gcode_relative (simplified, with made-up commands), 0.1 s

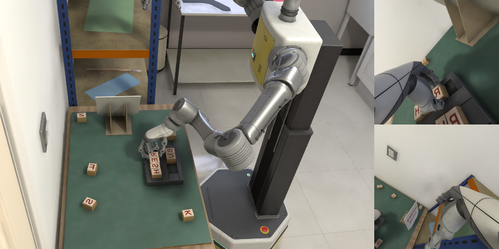R 536 3 567, 0 0 -100, 100 0 0, 104, tips 9 -10 133, 25 112 135, 7 113 135, -11 113 131. L 554 249 55, -1 21 -98, -100 -6 -1, 33, tips 14 -25 134, 26 -75 135, 7 -75 135, -12 -47 60. Base. Camera 665 1360 1223, -15 -73 -66, -99 11 10

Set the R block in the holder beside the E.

T2 G91 G1 X0.1 Y0.8 Z-1.0 A0.0 B0.0 C0.0 S31.8
T2 M100 (thumb) 0.5 8.6 1.1
T2 M100 (index) 0.1 -4.5 0.5
T2 M100 (middle) 0.0 -4.6 0.6
